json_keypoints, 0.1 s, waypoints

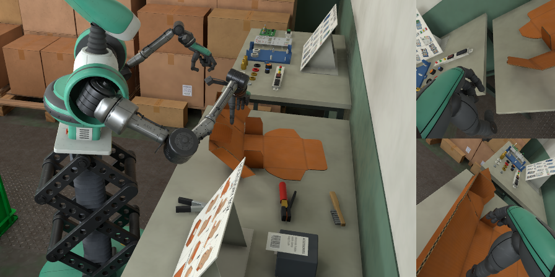R 532 10 176, 0 4 -100, 31 95 3, 96, tips 16 -12 123, 21 106 124, 4 106 126, -13 107 122, -28 105 102. L 476 412 191, 0 -11 -99, -100 1 0, 23, tips 16 -21 108, 16 -74 112, 6 -43 73, -10 -40 65, -21 -39 59. Base. Camera 157 -1586 993, 15 86 -49, 99 -16 2
{"right": {"points": [531.7, 6.0, 296.2, 513.7, -44.8, 174.3, 550.0, 65.3, 178.2], "thumb": [15.5, -12.2, 122.7], "index": [21.2, 106.2, 123.9], "middle": [4.3, 106.2, 125.5], "ring": [-12.6, 106.6, 121.9], "little": [-28.2, 104.7, 102.0]}, "left": {"points": [476.3, 425.1, 310.7, 454.3, 412.3, 191.5, 497.5, 411.8, 191.4], "thumb": [15.8, -20.6, 108.4], "index": [16.1, -74.0, 111.7], "middle": [6.2, -43.5, 73.0], "ring": [-9.8, -40.3, 64.6], "little": [-21.5, -39.4, 58.6]}, "base": [0.0, 0.0, 0.000]}

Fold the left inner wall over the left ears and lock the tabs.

{"right": {"points": [529.7, 9.2, 244.8, 510.5, -41.7, 123.2, 547.9, 68.1, 126.6], "thumb": [15.2, -12.3, 122.7], "index": [20.6, 106.3, 124.2], "middle": [4.2, 106.0, 125.6], "ring": [-12.6, 106.6, 122.0], "little": [-28.7, 105.2, 101.7]}, "left": {"points": [476.2, 425.0, 310.8, 454.6, 411.9, 191.5, 497.4, 410.9, 191.6], "thumb": [15.9, -23.6, 108.4], "index": [17.1, -70.0, 107.7], "middle": [6.2, -43.5, 71.2], "ring": [-9.8, -41.1, 63.0], "little": [-20.5, -39.4, 58.6]}, "base": [-0.1, 0.2, 0.000]}
